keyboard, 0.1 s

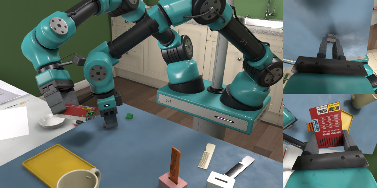R -206 348 663, 40 80 -45, -24 -38 -89, 66. L -95 456 768, 16 99 3, -20 0 98, 19. Camera 478, 0 42 91, 100 -1 0

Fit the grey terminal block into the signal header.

R> x10 L> d1 r10 s2 e1 x19
